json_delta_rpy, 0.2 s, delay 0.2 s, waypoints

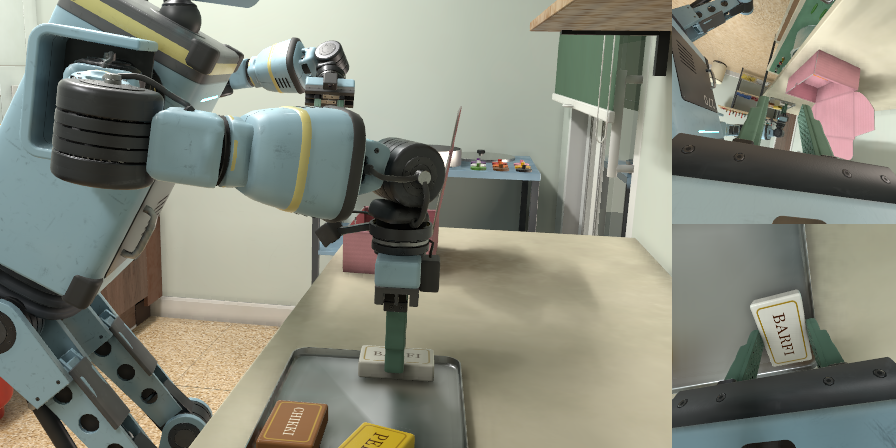R 456 -474 849, -1 1 -100, 12 99 1, 52. L 368 360 1046, -3 -77 -64, 100 0 -4, 36. Base. Camera 381 -1272 1168, 1 98 -21, 100 0 2

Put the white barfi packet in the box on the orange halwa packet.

{"right": {"position": {"x": 0.0, "y": 30.0, "z": 50.0}, "rotation": {"roll": 0.0, "pitch": -0.1, "yaw": 0.0}, "grip": 0.44}, "left": {"position": {"x": -0.2, "y": 0.0, "z": 0.1}}, "base": {"forward": 0.1, "left": -0.1, "turn_left": 0.0}}
